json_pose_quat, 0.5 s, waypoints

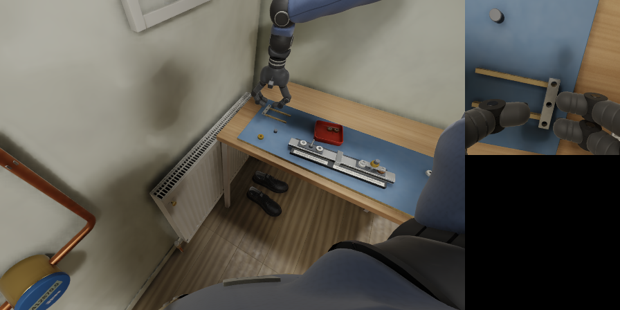R 782 -359 59, -1 0 -100, 61 79 0, 25, tips 0 -24 159, 15 23 160, -15 23 160. Base. Camera 143 -15 606, 60 -17 -79, -26 -96 1
{"arm": {"position": [0.782, -0.359, 0.059], "rotation": [0.005, -0.325, -0.946, 0.000], "gripper": 0.025, "thumb": [0.000, -0.024, 0.159], "index": [0.015, 0.023, 0.160], "middle": [-0.015, 0.023, 0.160]}, "base": [0.000, 0.000, 0.000]}

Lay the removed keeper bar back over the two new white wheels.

{"arm": {"position": [0.792, -0.355, 0.055], "rotation": [0.002, -0.395, -0.919, -0.003]}}
